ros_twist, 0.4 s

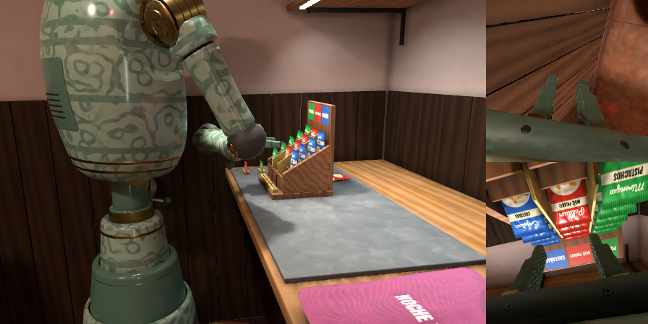R 420 -147 968, 85 -51 -11, 51 86 0, 57. L 148 286 647, 16 58 -80, -57 -61 -56, 26. Base. Camera -414 -1008 1179, 62 75 -22, 77 -64 -2

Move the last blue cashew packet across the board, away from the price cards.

right_twist: {linear: {x: -0.004, y: -0.001, z: 0.000}, angular: {x: 0.00, y: 0.00, z: -0.02}}
right_gripper: {position: 0.057}
left_twist: {linear: {x: -0.003, y: 0.004, z: -0.002}, angular: {x: 0.00, y: 0.00, z: 0.00}}
left_gripper: {position: 0.026}
cmd_vel: {linear: {x: 0.000, y: 0.000}, angular: {z: 0.000}}
